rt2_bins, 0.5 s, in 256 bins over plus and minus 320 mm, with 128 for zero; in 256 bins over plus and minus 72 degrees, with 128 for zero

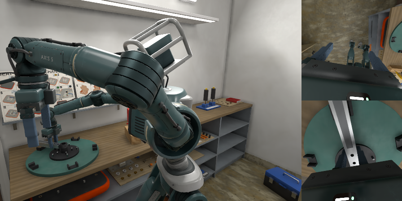R 578 -445 844, 0 -1 -100, -52 -85 1, 30. L 431 213 1202, 0 0 -100, 0 -100 0, 110. Base. Camera 267 729 1408, -25 -93 -25, -97 26 1

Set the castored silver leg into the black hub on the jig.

0 128 128 124 128 128 127 255 128 128 128 128 128 128 0 128 128 128
